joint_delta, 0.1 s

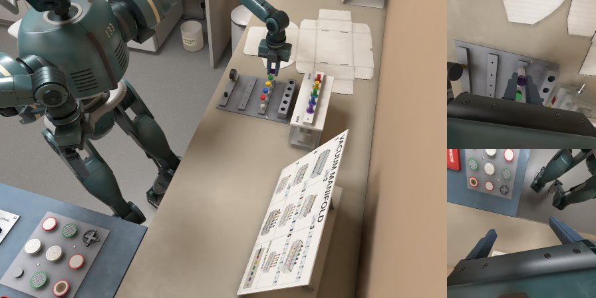R joints -21 130 46 131 -51 78 -167, 300 -208 308, 0 -1 -100, -74 68 -1, 110. L joints 52 90 -68 96 88 -74 -64, 356 529 75, -1 0 -100, 94 35 -1, 17. Torso joints 359. Base. Camera 908 -399 992, -41 46 -79, 78 62 -4

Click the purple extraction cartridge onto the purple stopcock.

L517510522511508462501483 B500500500
